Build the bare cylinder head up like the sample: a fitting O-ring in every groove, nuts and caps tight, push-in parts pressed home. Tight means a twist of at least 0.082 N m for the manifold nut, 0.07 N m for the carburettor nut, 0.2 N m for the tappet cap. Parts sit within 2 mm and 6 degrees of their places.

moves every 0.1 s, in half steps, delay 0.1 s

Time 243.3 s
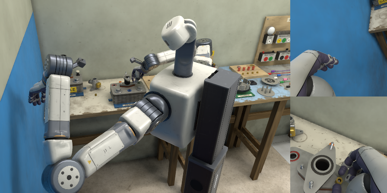C530 R487691617467594491474500597008t518530606i518564608m506543574r490540566l478540559e588633621 L420631455500600500580500440096t515512623i521394624m504394625r487393622l472396602e449640381

R519500507t500503499i500497499m500500499r500500499
R517500519t500501500i500499500m500501500r499500500
R506500525t500504499i500496499m500500499r500500499
R473502514t500508497i501493497m500500497r500500497l500500497
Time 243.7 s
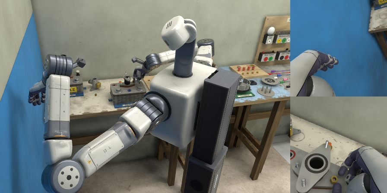C530 R489691618467594491474500596006t518532606i518562607m506543573r490540566l478540559e591633620 L420631454500600500580500440096t515512623i521394624m504394625r487393622l472396602e449640381

R450502495t501511495i502492496l501500497e443492514
R457502466t503500501i500502501m500500502r500500501l500500501
R482500450t510496504m500500502r500500502l500500502
R511498459t513493505m500500502
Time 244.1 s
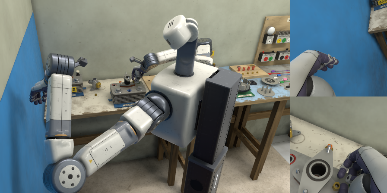C530 R486691619468594491475500597000t507538602i519556605m506543571r490540564l479540557e586632622 L421630455499600500580501440096t515512623i521394624m504394625r487393622l472396602e449640382

R532496481t514490507i499502501m500500501r500500501l500500501
R528500523t505497502
R507502544t499500500
R470502531t497502499i500498499
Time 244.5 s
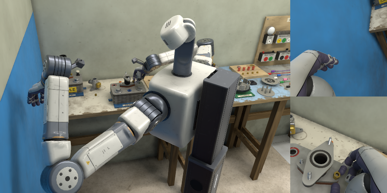C530 R489691616467594491473500596008t521530607i518563608m506543574r490540566l478540559e592633620 L419631454500600501580500440096t515512623i521394624m504394625r487393622l472396602e449640382

R445502499
R453500468
R481500448t507501501e470496509
R513500458t511499502
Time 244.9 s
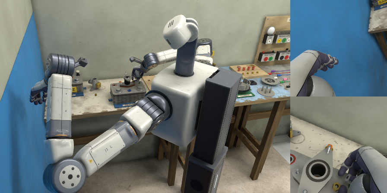C530 R486691619468594491475500597003t506534603i518562608m506543574r490540566l478540559e587633622 L421630455499600500580501440096t515512623i521394624m504394625r487393622l472396602e449640382

R534496481t513494504
R530500524t507497502
R507500542t502499501
R468500531t499499501
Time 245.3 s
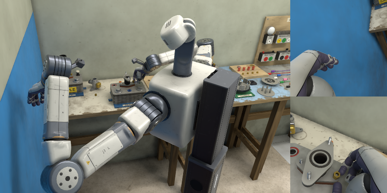C530 R490691617467594491473500596005t519532606i518562608m506543574r490540566l478540560e592632620 L419631454500600501580500440096t515512623i521394624m504394625r487393622l472396602e449640382

R445502499t498500500
R455502466
R481500448
R513500458t513496504
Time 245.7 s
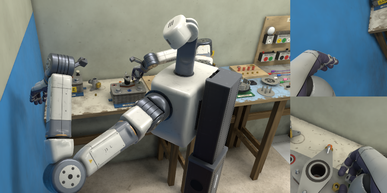C530 R486691619468594491475500597002t507536603i518562608m506543574r490540566l478540560e587633622 L421630455499600500580501440096t515512623i521394624m504394625r487393622l472396602e449640382

R534496479t514492506
R527498521i500499500
R505500541t500499500e513494498
R468502531e468492511
